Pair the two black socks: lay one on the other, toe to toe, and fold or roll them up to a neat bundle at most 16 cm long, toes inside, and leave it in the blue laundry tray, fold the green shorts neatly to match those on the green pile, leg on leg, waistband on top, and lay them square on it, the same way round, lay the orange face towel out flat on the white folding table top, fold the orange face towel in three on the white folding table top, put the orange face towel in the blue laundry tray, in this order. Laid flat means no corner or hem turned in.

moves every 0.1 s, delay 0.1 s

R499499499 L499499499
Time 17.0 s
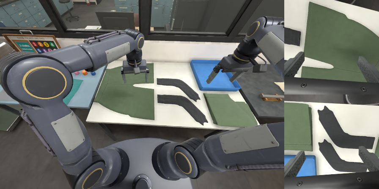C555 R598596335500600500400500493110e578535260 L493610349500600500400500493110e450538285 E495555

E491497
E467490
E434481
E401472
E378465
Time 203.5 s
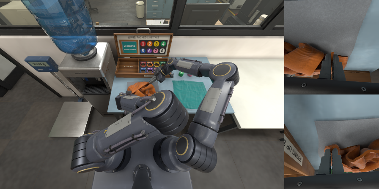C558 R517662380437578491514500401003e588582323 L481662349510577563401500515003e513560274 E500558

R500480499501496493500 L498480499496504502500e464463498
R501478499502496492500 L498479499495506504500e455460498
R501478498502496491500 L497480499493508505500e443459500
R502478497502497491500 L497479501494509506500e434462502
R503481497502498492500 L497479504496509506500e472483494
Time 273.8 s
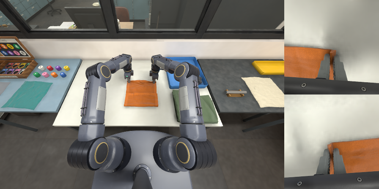C558 R529684395499599489496489401007e555593335 L473684397500599489504511599007e449594336 E500558

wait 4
Le497505501
L501502497e491510503
L500502497499500500500e486514502
Le485516502
Le486517502
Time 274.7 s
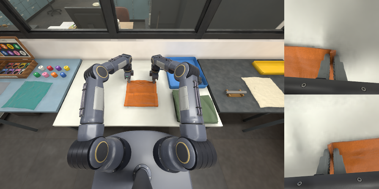C558 R529684395499599489496489401007e555593335 L473684397500599489504511599007e444598336 E500558

L500502498e487517501
Le489517501
Le489519501
Le490521501
Le492522501
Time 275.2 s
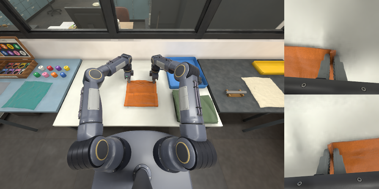C558 R529684395499599489496489401007e555593335 L473684397500599489504511599007e437606337 E500558

Le493521500
R500503496 Le494521500
R500499496501500500500 L500498498501500500500
R501494496502500500500 L500492497503500500500
R501489495503500500500 L500488496504500500500
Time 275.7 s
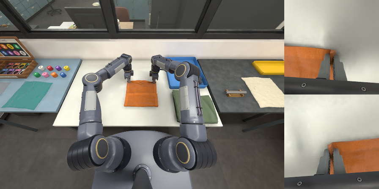C559 R529683394500600491496491401006e556590334 L473683396500600490504510599005e432611336 E500558

R500486495504500500490 L500485495505500500490
R500485495505500500500 L500485494505500500500
R500485495505500500500 L500485494505500500500e487493496
R500485494505500500500 L500486493504500500500e488492495
R500486493505500500500 L500486493504500500500e488491494
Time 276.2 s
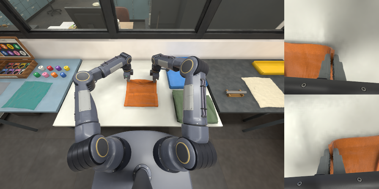C559 R529675392500600500496500400004e559579330 L473675394500600500504500600004e425605333 E500558

R500485492505500499500 L500485492506500500500
R500485491506500499500 L500485490506500499500
R500485489506500500500 L500485488506500499500
R500485487506500500500 L500485487506500500500
R500485486507500500500 L501485486507500500500
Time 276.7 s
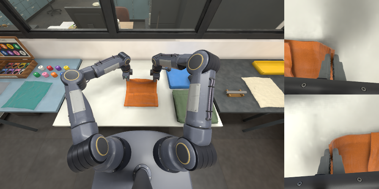C559 R529668387501600510496510401004e561567323 L473668389500600510504490599004e417598329 E500558

R500486485507500500500 L500486485507499500500
R500488484507499500500 L500488484507499499500
R500491484507499500500 L500491483507500500500
R500493483508500500500 L500494482507500500500e487492490
R500495482508500500500 L500495482508500500500
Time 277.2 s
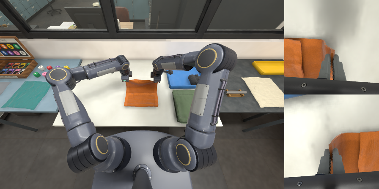C559 R529663379500597523497523403004e561556314 L473663381501597523503477597004e409590323 E500558

R500496482508500499500 L500495481509500500500
R501496481509500499500 L501495480509500500500
R501496481509499500500 L500496480508500499500
R500496480509499500500 L500497480508500499500
R500498480509500500500 L501498480509499500500e493494492
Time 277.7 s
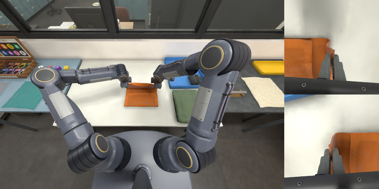C558 R529661369501592538498538408004e555546304 L473661370502593538502462593004e404584317 E500558

R500498482508500499500 L500498481508499500500
R500500485507500499500 L500499484507500500500
R500503486505500500500 L500501487506500500500
R501505487504500500500 L501503488505500500500
R502508486503500500500 L501503488504500500500
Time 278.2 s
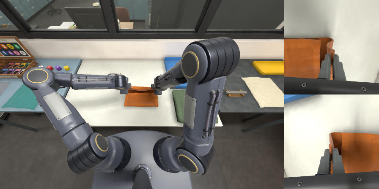C558 R528662362501588548499548412004e533542295 L473661363501587549502451587004e401582315 E500558

R501504487505500500500e397530467 L500504487505500500500
R500499490507500500500e420533471 L499506487505499500500
R501502489507500500500e444533479 L500508486506499500500
R502508488507500500500 L502509485506500501500
R501509487507500500500 L501509485506500501500
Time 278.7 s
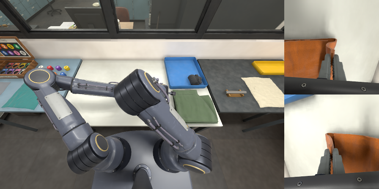C558 R529665355501582557499557418004e494559282 L473665356501582557501443582004e402584316 E500558

R501509488507500500500 L501508487506499500500
R501509488506500500500 L501509487506499500500
R501509489505499500500 L501509488506500500500
R501510490505499500500 L501510490505500500500
R501511491505500500500 L501511491504500500500
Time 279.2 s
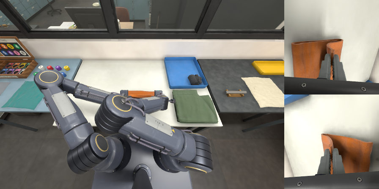C558 R529671349500576565500565424004e479576276 L473670350501576565500435576004e403591320 E500558

R501511492504500500500 L501511491504500500500e501520507
R501511492504500500500 L500510492504500501500
R501511493504500500500 L500511493504499501500
R501510494504500500500 L501509494504499500500e507511508
R501506496 L501506496503500500500e507503506
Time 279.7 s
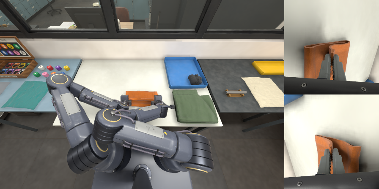C558 R529676346501571570500570429004e473591272 L473676346500571570500430571004e406600324 E500558

Le502501502
R501500499
hold
L501499499
L501499499
hold
R502499500 L502499499
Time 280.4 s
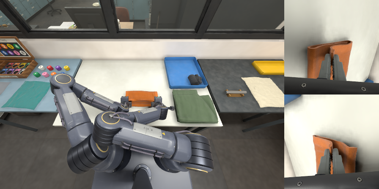C558 R529677345501571571500571429004e472592271 L473677345500571571500429571004e406600324 E500558

hold
hold
hold
R501500497 L500500498
R501502496e501499502 L500501497
